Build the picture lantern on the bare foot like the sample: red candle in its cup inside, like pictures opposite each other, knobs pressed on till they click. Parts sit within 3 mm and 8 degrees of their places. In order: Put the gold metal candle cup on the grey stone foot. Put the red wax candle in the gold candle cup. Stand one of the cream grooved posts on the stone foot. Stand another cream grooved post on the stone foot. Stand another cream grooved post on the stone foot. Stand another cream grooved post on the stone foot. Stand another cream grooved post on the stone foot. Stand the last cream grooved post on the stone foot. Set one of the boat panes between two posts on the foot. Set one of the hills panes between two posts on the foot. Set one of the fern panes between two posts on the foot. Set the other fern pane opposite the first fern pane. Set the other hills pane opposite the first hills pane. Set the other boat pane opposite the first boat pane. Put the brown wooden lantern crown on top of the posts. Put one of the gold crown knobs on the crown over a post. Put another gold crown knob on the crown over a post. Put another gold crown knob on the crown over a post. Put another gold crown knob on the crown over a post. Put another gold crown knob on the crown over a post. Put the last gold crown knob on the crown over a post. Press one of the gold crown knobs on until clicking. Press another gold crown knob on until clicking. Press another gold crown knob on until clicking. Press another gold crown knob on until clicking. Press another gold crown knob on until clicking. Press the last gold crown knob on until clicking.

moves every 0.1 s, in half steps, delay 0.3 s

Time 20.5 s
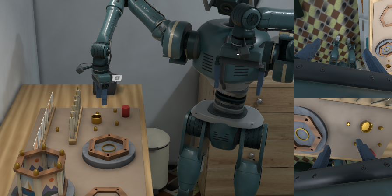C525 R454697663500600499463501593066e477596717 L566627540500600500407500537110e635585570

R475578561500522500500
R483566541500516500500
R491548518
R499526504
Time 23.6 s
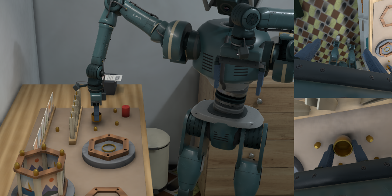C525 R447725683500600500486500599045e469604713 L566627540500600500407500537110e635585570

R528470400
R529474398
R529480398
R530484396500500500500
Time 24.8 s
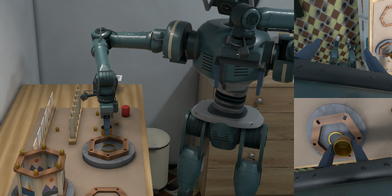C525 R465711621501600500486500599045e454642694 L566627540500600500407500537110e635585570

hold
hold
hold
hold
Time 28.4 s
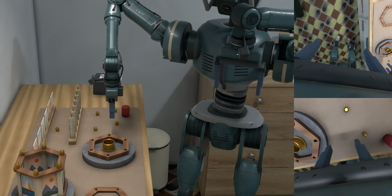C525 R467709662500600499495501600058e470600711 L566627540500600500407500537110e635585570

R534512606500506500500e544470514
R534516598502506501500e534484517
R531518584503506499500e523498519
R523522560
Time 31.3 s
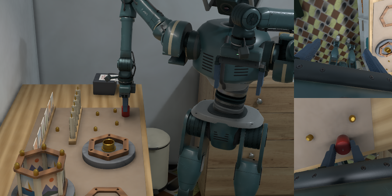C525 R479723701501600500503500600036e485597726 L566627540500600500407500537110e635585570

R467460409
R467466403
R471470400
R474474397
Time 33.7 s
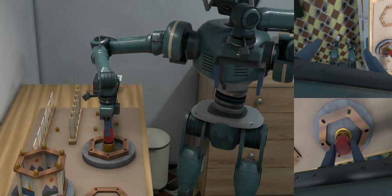C525 R466709617501600500503500600036e454646691 L566627540500600500407500537110e635585570

R500512500
R498512499
R500512500
R500510500
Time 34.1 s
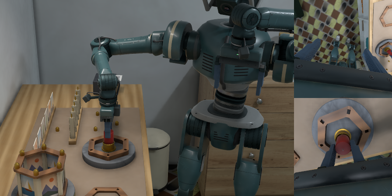C525 R466711617500600501503499600036e454647690 L566627540500600500407500537110e635585570

R500510500
R500510500
R500512500
R500512500
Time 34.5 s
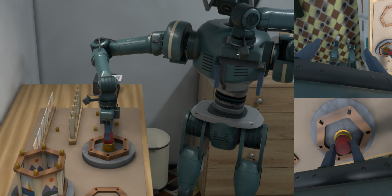C525 R466714617500600501503499600036e454648690 L566627540500600500407500537110e635585570

R500510500
R500510500
hold
hold
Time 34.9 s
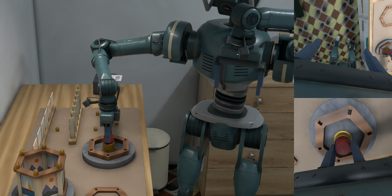C525 R466716617500600501503499600036e454649690 L566627540500600500407500537110e635585570

hold
R500500500500500500512
hold
hold
hold
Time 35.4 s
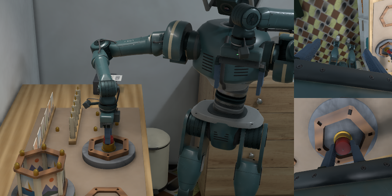C525 R466717617500600501503499600036e454650690 L566627540500600500407500537110e635585570

R500492500
R500478500
R492456505
R476438514500498500500
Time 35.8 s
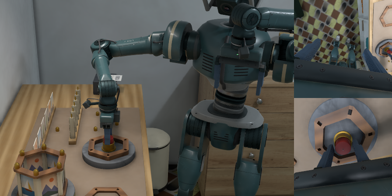C525 R466717617500600501503499600048e454650690 L566627540500600500407500537110e635585570

R454430526500496500500
R434436540500496500500
R421446546498496499500
R416458550500494500500
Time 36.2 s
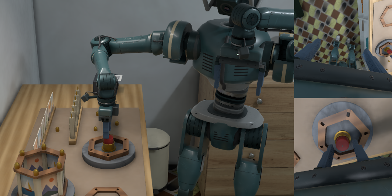C525 R464709618500600501502499600048e454645692 L566627540500600500407500537110e635585570

R412468553500494500500
R410478554500494500500
R416494550500494500500
R429516542500494500500
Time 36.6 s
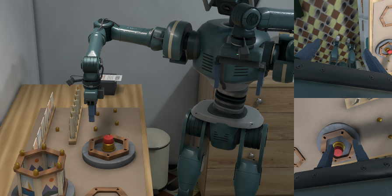C525 R448697627500600500499500600048e456628701 L566627540500600500407500537110e635585570

R451542529
R476566514
R494570504
R500554500
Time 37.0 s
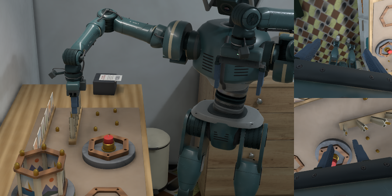C525 R430696638500600500495500600048e459621705 L566627540500600500407500537110e635585570

R501530498
R500512500
hold
R500500500
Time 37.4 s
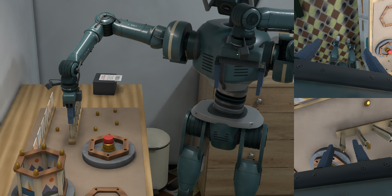C525 R427708640500600500494500600048e457625703 L566627540500600500407500537110e635585570

hold
R500500500500500500462
hold
hold
hold
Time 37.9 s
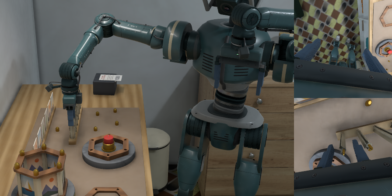C525 R427710640500600500494500600048e457625702 L566627540500600500407500537110e635585570

hold
hold
hold
hold
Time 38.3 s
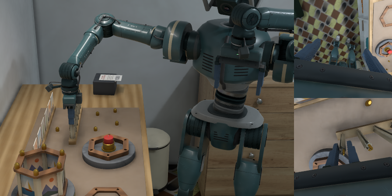C525 R427710640500600500494500600017e457625702 L566627540500600500407500537110e635585570

R501492498500500500496
R501478498500500500505
R505462498500504500500
R513450494500514500500
R530446483500532500500
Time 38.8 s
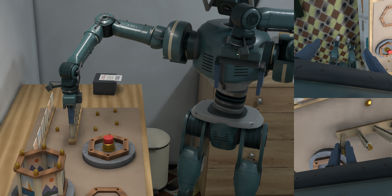C525 R427709640500600500494500600013e457625703 L566627540500600500407500537110e635585570

R551446472501556498500
R567452463501572498500
R573460458500578500500
R575468457500582500500
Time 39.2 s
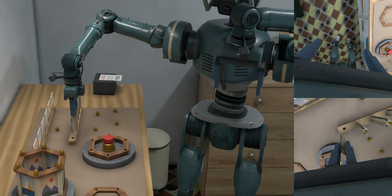C525 R432699637500600500511500599013e458622704 L566627540500600500407500537110e635585570

R575474457500584500500
R575478457500584500500
R575482457498584499500
R575488457498586499500e485576448
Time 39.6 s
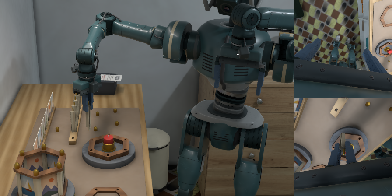C525 R447690628500600500564500577013e457624703 L566627540500600500407500537110e635585570

R575492457501586498500e487578436
R576500455501586498500e493578427
R575510457500584500500e500572425
R569524462500576500500e501550439
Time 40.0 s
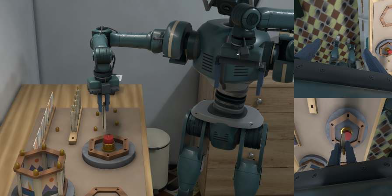C525 R464687619500600500597500526013e454638695 L566627540500600500407500537110e635585570

R557540467500564500500e503534450
R538546478500544500500
R519542490500520500500
R504530499
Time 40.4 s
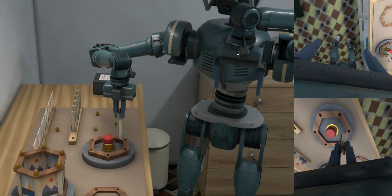C525 R479690611501600500595500469013e453652680 L566627540500600500407500537110e635585570

hold
hold
hold
R500502500
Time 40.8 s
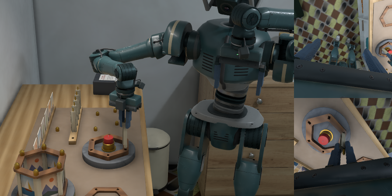C525 R483698609500600501590500456013e454656676 L566627540500600500407500537110e635585570

R500504500500502500500
R500508500
R500510500
R500510500
R500510500
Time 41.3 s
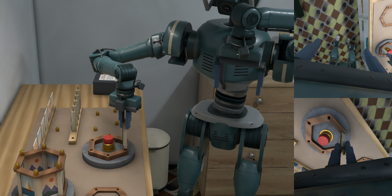C525 R483698609500600501590500456013e454657677 L566627540500600500407500537110e635585570

R500510500
R500510500
R500508500
R500508500
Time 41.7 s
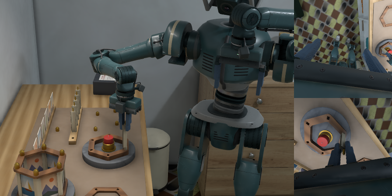C525 R483700609500600500590500455013e455657677 L566627540500600500407500537110e635585570

R500510500
R500510500
R500506500
hold
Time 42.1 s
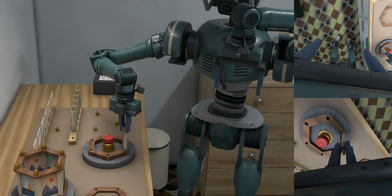C525 R483702609500600501590500455013e455658677 L566627540500600500407500537110e635585570

hold
R500500500500500500522
hold
hold
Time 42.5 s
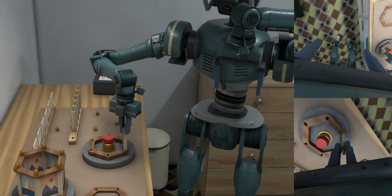C525 R483703609500600501590500455013e455658678 L566627540500600500407500537110e635585570

hold
hold
hold
R500492500
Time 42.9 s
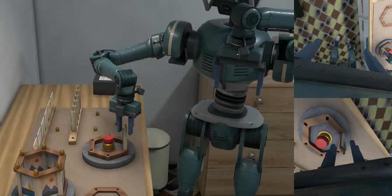C525 R483703609500600501590500455035e455658678 L566627540500600500407500537110e635585570

R500480500
R500456500
R500426500
R494414504500502500500e488462491
R484420513500508500500e486450508
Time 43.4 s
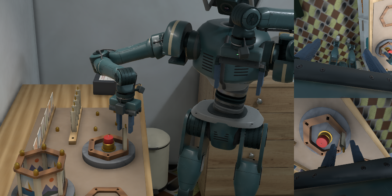C525 R483701609501600501590500455035e455657677 L566627540500600500407500537110e635585570

R467436526500518500500e490442534
R451456540501526498500
R440472548501532498500
R436486553500534500500
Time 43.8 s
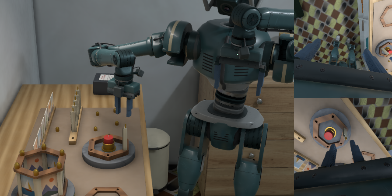C525 R480684610500600500588500452035e453650676 L566627540500600500407500537110e635585570

R436494553500536500500
R436498553500536500500
R437504551500534500500
R437508551500534500500
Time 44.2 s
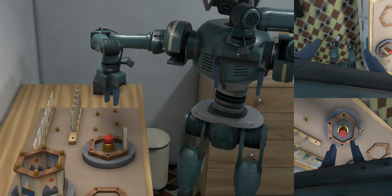C525 R467678621501600500574499433035e453638691 L566627540500600500407500537110e635585570

R435512551500534500500
R437514551500534500500
R437518551500534500500
R437522551502536501500
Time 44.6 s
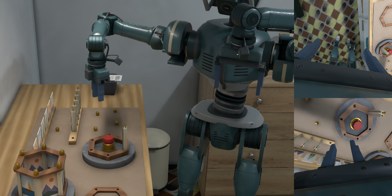C525 R454679632501600500554499416035e458625706 L566627540500600500407500537110e635585570

R437528551502534501500
R439536550499534502500
R442546547499532502500
R446560542500528500500
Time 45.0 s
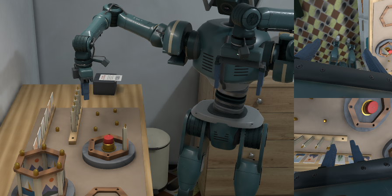C525 R440683643501600500530500405035e464617712 L566627540500600500407500537110e635585570

R461576531502520501500
R480588514502510501500
R495578502
R500556500
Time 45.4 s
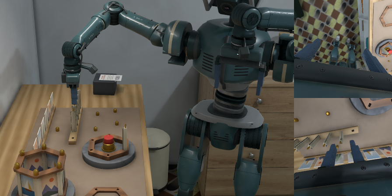C525 R428695653501600500509500400035e465615714 L566627540500600500407500537110e635585570

R500532500499500502500
hold
hold
hold
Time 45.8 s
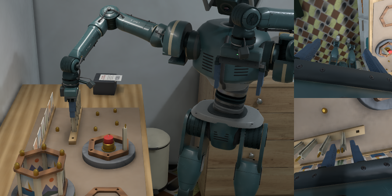C525 R426709654500600501506501400035e462619710 L566627540500600500407500537110e635585570

R500500500
R500500500500500500475
hold
hold
hold
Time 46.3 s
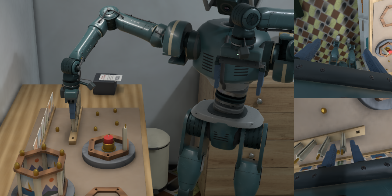C525 R426710654500600500506500400035e461619710 L566627540500600500407500537110e635585570

hold
hold
R500492500500500500496
R500478500500500500505
R503460497500494500500
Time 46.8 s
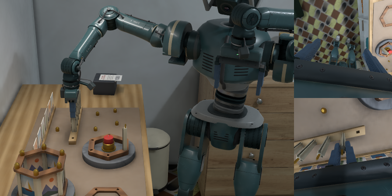C525 R426710654500600500506500400014e461619710 L566627540500600500407500537110e635585570

R507446492500486500500e510494514
R514442480500468500500
R526446465500442500500
R534456453501424498500
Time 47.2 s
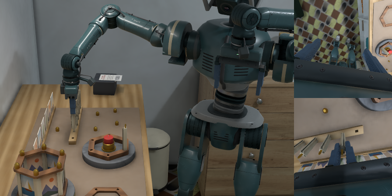C525 R427704653500600500509500400013e462618711 L566627540500600500407500537110e635585570

R538466448501416498500
R538476448500414500500
R538482448498414499500
R538484448498414499500
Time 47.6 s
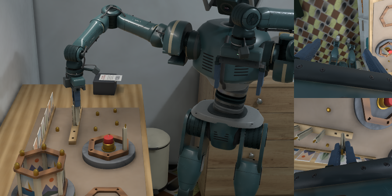C525 R433693645500600500551500414013e463618712 L566627540500600500407500537110e635585570

R536486447500414500500
R536490447500416500500
R538494448500414500500
R538496448500414500500
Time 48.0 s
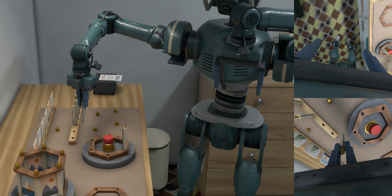C525 R441689634500600500592500462013e459624707 L566627540500600500407500537110e635585570

R538496450500414500500
R538498448500414500500
R538502448500414500500
R538504448498414499500
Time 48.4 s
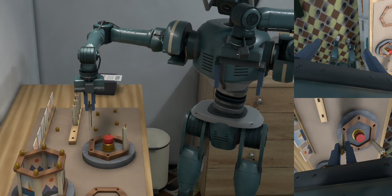C525 R449688623500600500597499524013e455632699 L566627540500600500407500537110e635585570

R538506448498414499500e493532442
R538510448500414500500
R538514448500414500500
R534522453500422500500
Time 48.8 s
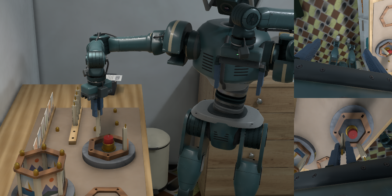C525 R458688612501600500563500577013e453642687 L566627540500600500407500537110e635585570

R529530462500434500500
R520532473500456500500
R509532486500478500500
R501524496
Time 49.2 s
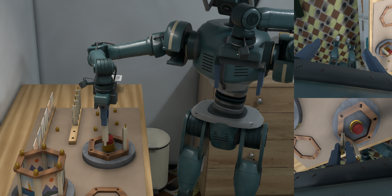C525 R465692601501600500509500600013e452649675 L566627540500600500407500537110e635585570

hold
hold
hold
R500500500
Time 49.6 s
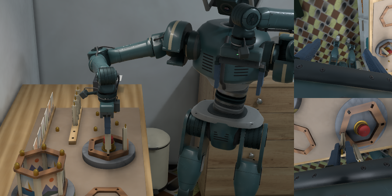C525 R467698599501600501494499600013e453652671 L566627540500600500407500537110e635585570

R500504500
R500508500
R500510500499500502500
R500510500
R502510501
